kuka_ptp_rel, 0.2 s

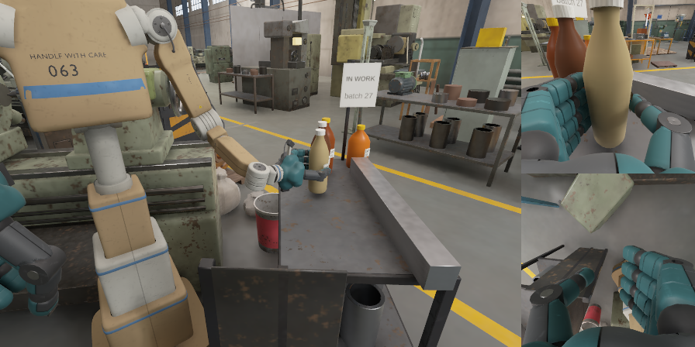R joints 65 10 39 20 -98 133, 713 -147 259, 5 11 -99, -53 -84 -12, 46, tips 0 -38 180, 43 34 184, 14 34 184, -14 34 184, -43 34 184. L joints 3 19 72 117 86 14, 370 662 118, -5 99 -14, 100 5 -1, 63, tips 0 46 180, 43 -43 183, 14 -43 183, -14 -43 183, -43 -43 183. Torso joints 747. Camera 1091 -8 539, -78 47 -42, 52 85 -2

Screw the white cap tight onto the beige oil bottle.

R: GRIP(46.7)
L: PTP_REL {A1 0.44, A2 -0.39, A3 -2.37, A4 -0.51, A5 -0.77, A6 1.78}
L: GRIP(48.3)
L: SET_index({index_x 0.0, index_y -0.9, index_z 0.8})
L: SET_middle({middle_x 0.0, middle_y 0.1, middle_z -1.1})
L: SET_ring({ring_x 0.0, ring_y 0.0, ring_z -1.1})
